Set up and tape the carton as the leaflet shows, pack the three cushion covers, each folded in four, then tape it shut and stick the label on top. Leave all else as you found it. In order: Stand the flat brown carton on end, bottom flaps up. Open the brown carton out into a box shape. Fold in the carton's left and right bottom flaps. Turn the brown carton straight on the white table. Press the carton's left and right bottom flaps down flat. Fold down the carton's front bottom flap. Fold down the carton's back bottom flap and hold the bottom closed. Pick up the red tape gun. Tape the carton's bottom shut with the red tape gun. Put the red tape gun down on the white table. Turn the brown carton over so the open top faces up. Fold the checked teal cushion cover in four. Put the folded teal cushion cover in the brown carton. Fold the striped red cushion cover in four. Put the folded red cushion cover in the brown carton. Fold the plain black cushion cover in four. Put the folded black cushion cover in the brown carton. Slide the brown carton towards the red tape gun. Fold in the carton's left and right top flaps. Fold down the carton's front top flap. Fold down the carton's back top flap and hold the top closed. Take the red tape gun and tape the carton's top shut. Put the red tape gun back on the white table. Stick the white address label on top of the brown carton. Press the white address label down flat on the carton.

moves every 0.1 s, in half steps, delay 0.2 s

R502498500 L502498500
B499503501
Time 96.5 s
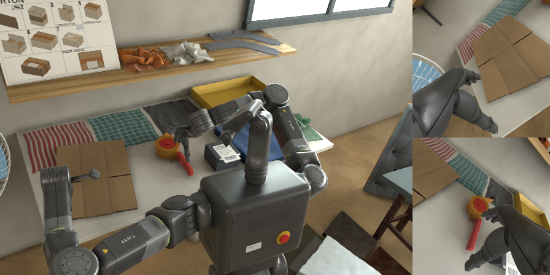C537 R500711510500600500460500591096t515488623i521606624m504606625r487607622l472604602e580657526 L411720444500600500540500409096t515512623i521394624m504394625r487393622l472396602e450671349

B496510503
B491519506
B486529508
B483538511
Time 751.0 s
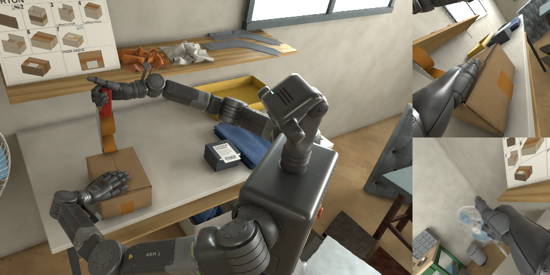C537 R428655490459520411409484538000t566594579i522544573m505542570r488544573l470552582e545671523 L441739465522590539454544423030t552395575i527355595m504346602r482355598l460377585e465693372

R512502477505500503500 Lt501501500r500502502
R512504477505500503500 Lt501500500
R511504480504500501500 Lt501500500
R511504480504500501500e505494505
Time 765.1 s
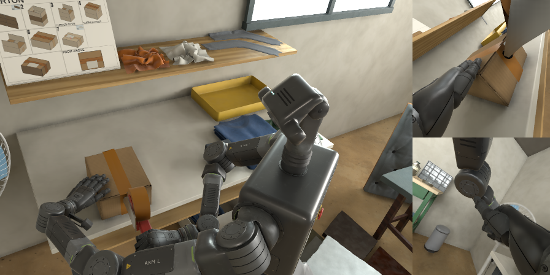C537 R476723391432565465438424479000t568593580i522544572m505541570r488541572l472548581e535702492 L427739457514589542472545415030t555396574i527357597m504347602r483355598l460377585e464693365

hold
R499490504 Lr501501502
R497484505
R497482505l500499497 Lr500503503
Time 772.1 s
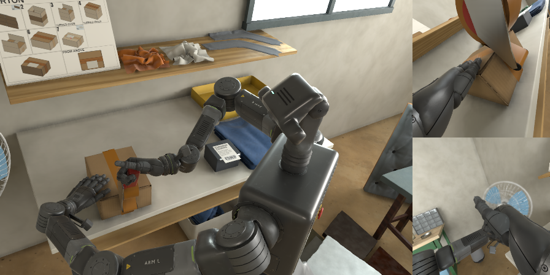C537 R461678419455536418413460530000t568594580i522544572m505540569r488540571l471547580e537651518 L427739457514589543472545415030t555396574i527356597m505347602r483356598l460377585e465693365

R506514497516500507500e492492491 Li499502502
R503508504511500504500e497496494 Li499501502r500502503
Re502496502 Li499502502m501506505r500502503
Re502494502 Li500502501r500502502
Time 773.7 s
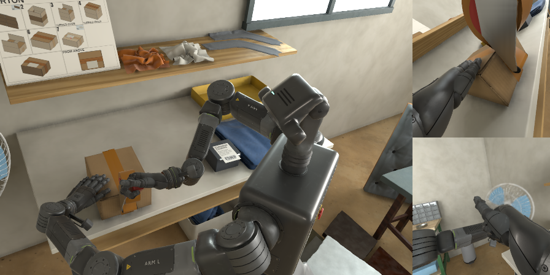C537 R465687412452544424417449523000t568594580i522544572m505540570r489540571l471547581e531652512 L427739457513589543472545415029t555396574i527357597m504347603r483356598l460377585e465693365

Lm501504505
Li500502502m501506506
Lm501507507
R499498508504500501500 Li500502503r500501501
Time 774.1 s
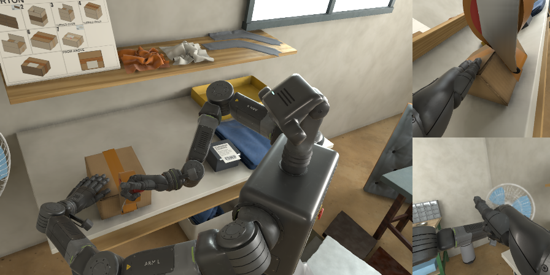C537 R465687412452545425417449523000t568594580i522544572m505540570r489540571l471547581e530652511 L427739457514590542472545415030t555396574i526357596m504346602r482355597l460377585e464693365

R498500511502500500500 Lm501504504
R498498511500500498500
R499494506498500498500 L504508499i500502502r500501501
R502488502l500499497 Li500501502m501505505
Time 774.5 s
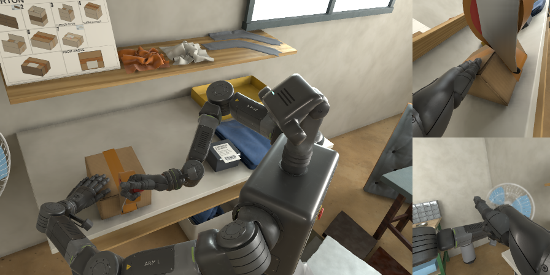C537 R465687412452544424417450523000t568594580i522544572m505540569r489540571l471547581e530652512 L427739457513590542472544415030t555396574i526356597m504347602r482355597l460377585e464693365

R505486495
R510484488 Li500502502m501505505r500502502
R511486484 Li501501502
R510488486 Li501501501
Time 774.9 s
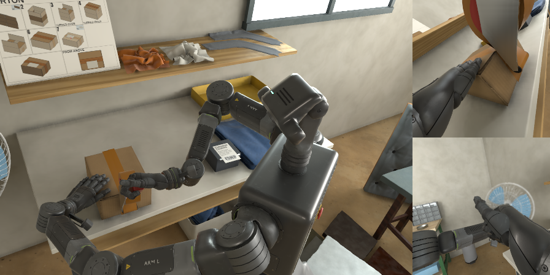C537 R465685411452543423416451525000t568594580i522544572m505540569r489540571l471547580e530651511 L427739457514589542472545415030t556396574i526356597m504347602r482355597l460377585e464693365

Li501502502m501505506
hold
hold
hold
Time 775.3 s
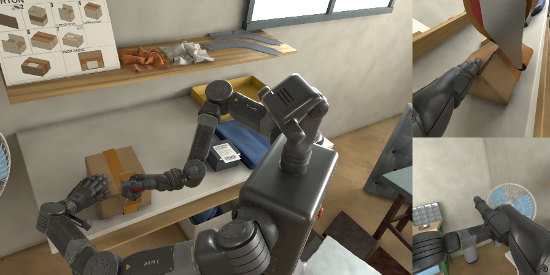C537 R466684409452543423416451525000t568594580i522544572m505540569r489540571l471547580e529651510 L427739457514590542472544415030t556396574i527356596m504346602r482355597l460377585e464693365

Li500502503
R505498503
Li500502502
Li500505505
R503496504 Li500504504
Li500502502
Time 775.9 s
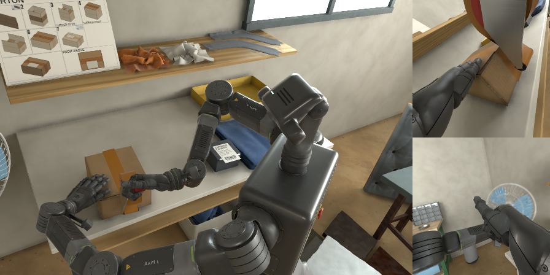C537 R466684409452543423416451525000t568594580i522544572m505540569r489540571l471547580e529651510 L427739457514590542472545415030t556396574i527356597m504346602r482355597l460377585e465693365

hold
R516488497
R531476492506498501500e502474498
R541468489506496501500e504466499 Lr501502502
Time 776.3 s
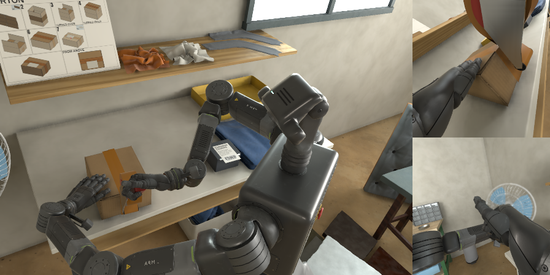C537 R466684409452543423416451525000t568594580i522544572m505540569r489540571l471547580e530651511 L427739457514590542472545415030t556396574i527356597m504347602r482355597l460377585e465693365

R541466489e501462496
R529474493506498501500e501470496 Lm502505505
R515490495e499484496 Lr500502503e498498502
R504492499e500488498 Le499492504
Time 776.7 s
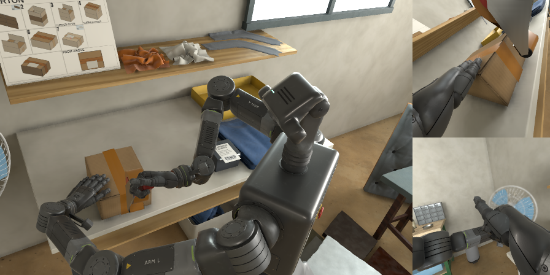C537 R473679407454543423416451523000t568594580i522544572m505540569r489540571l471547580e530646511 L427739457513590542472544415030t556396574i527357597m504347602r483356598l460377585e465693365

Re500492498 Lr500502502
Re500492498 Li500503502m501505505r500502502e498498502
Re500492498 Le499498504
Re500492498 Li500503503e499498504
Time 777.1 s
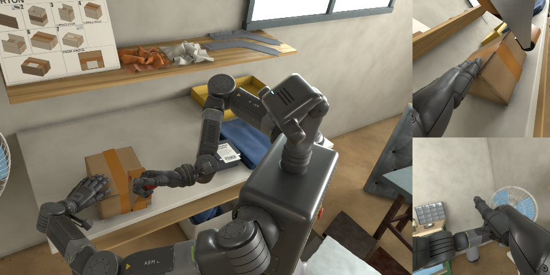C537 R475678406454544423416451522000t568594580i522544572m505540569r489540571l471547580e530645511 L427739457514589543472545415030t556396574i527356597m505347602r483355598l460377585e464693364

R512490508502498502500e507486505 L504504497e499500504
R523480516502496502500e517478517 L504500497e500502502
R538468528502494500500e534468532 L504492497i500503504m501505506e498494498
R548458538502492498500e553460543 L504486497i500503504r500501502e495490495
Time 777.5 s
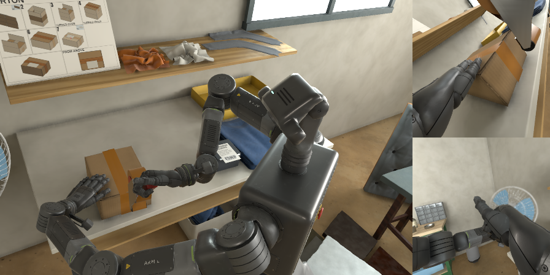C537 R476677407455543422416451522000t568594580i522544572m505540569r489540571l471547580e532644513 L427739457514590542472544415029t556396574i527357597m505347602r483355598l460377585e464693365

R553456545502490498500e571458554 L504480499m501504504r500500501
R554456551504490497500e582454550 L504476501i500499499r500499499
R551460556504488497500e591444544 L504474501i500497497m500499499r500499498
R549466558502486498500e604444544 L502476500i500497497m499496496r500500499
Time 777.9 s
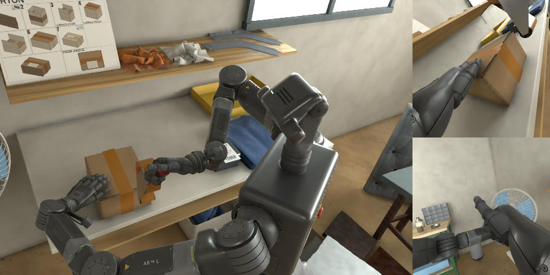C537 R485669415460543419414453518000t568594580i522544572m505540569r489540571l471547580e546637523 L427736457513590541472543414026t556396574i527360601m505352607r483356599l460377585e464691363

R546474563502486498500e611472543 L502474498m499496495r500501500
R541484568503486495500e618504544 L504480497m499497497r500501500
R532484574504484497500e619524541 L502476498r499496495
R522488577504484497500e612552537 L502480498
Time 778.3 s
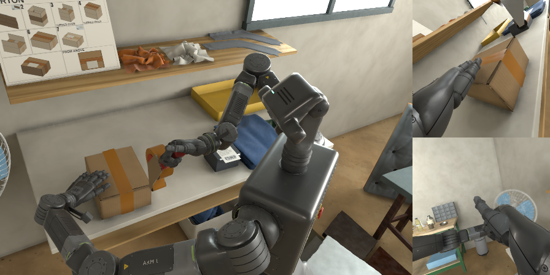C537 R496663428469542415411455510000t568594580i522544572m505540569r488540571l471547580e569632533 L427732456513591540471542414029t556396574i527357597m505348603r483360603l460377585e462689361

R514494577506486497500e597584531 L499484496
R507496572506488497500e575598519 L501486496e500496498
R505494570506486497500e558596508 L501486494r500497496e497494494
R497502586509488494500e549592501 L501488492
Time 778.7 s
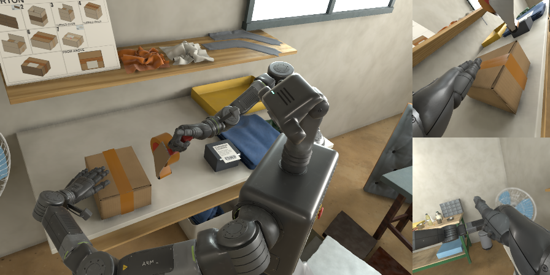C537 R500661444479543412409458501000t568594580i522544572m505540569r488540570l471547580e589647539 L427728456513591540471542414030t556396574i527357597m504347602r482358601l460377585e462688360

R492504599507488495500e540572499 L499488494
R493494587506484497500e511544496 L501486496
R490492579506482499500e491538496 L499488496
R485496576506482499500e479538496 L499490494
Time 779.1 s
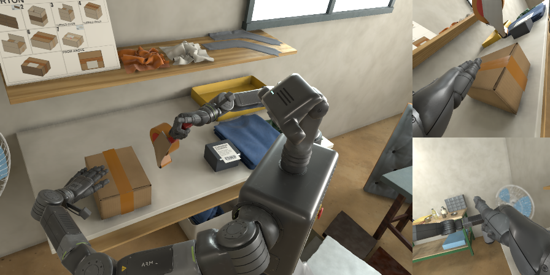C537 R500662461489545411408461491000t568594580i522544572m505540569r488540570l471547580e596663539 L427726455513591540471542414030t556396574i527357597m504347602r483358601l460377585e461687359

R483500574506482497500e469532496 L501490496
R481502577506482497500e459526495 L501490496
R479502573506482499500e448522493 L501492496
R474504572506482499500e440514493 L501494496
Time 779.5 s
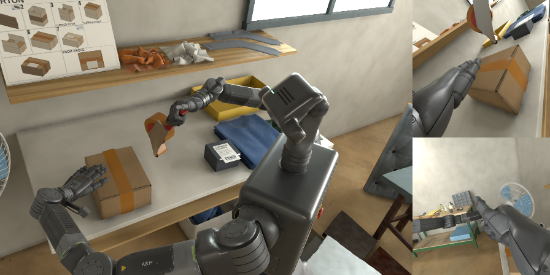C537 R498662476500546411409464481000t568594580i522544572m505540569r488540570l471547580e593669538 L427724455513591540471542414030t556396574i527357597m504347602r483358601l460377585e461686358

R473504566508482499500e440500493 L501494496
R477504551508486499500e446494494 L501496496
R483500531506490501500e460496493
R494498511e483494497
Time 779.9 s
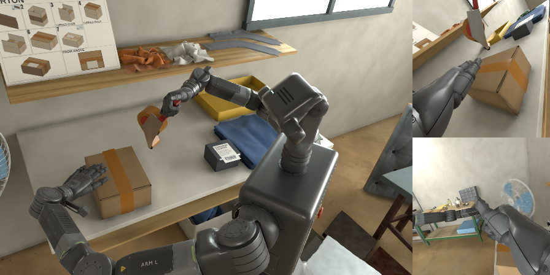C537 R493664492513547413411467469000t568594580i522544572m505540569r488540570l471547580e581672537 L427723454513591540471542414030t556396574i527357597m504347602r483358601l460377585e461686357

Re494496499
hold
R502496498503500504500
hold
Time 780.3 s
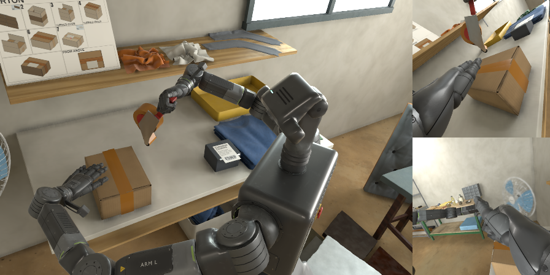C537 R491664497517548414412468465000t568594580i522544572m505540569r488540570l471547580e576672536 L427723454513591540471542414030t556396574i527357597m504347602r483358601l460377585e461686357

hold
R502496498
R501496496 L501496496
hold
R499496496
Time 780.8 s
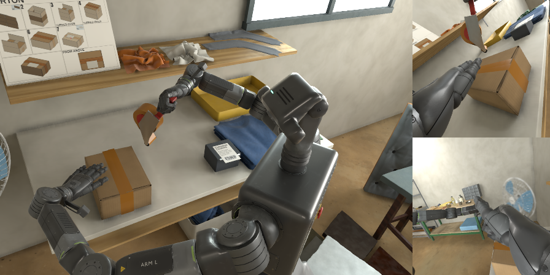C537 R491664497517548414412468465000t568594580i522544572m505540569r488540570l471547580e576672536 L427723454513591540471542414030t556396574i527357597m504347602r483358601l460377585e461686357

hold
hold
hold
B501504493
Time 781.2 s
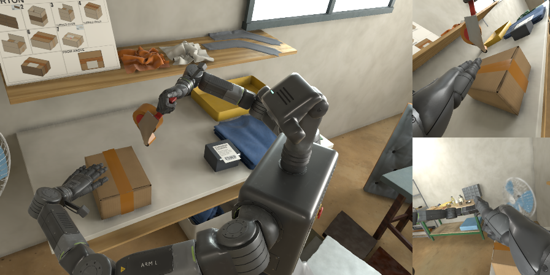C537 R490664496517548414412468465000t568594580i522544572m505540569r488540570l471547580e576672536 L427723454513591540471542414030t556396574i527357597m504347602r483358601l460377585e461686357

B502512480
B503523464
R499494492505500503500 B505532450
B507538440
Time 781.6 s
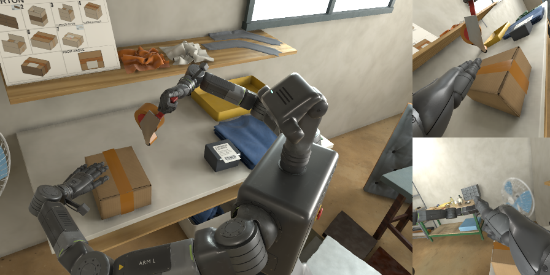C537 R492664498513547413411467468000t568594580i522544572m505540569r488540570l471547580e580672531 L427723458515591539468542415030t556396574i527357597m504347602r483358601l460377585e455686359

B508541433
R500498500 B508542432
B507540435
R504496501503500504500 B506536442
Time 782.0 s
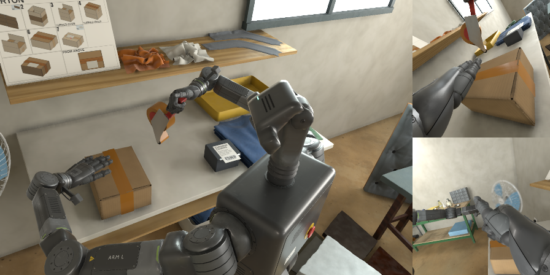C537 R498664496497548412407467485000t568594580i522544572m505540569r488540570l471547580e592672514 L426723469522590536453543423030t556396574i527357597m504347602r483358601l460377585e436686369

B505529453
R504496499 B503520467
B501509484
hold
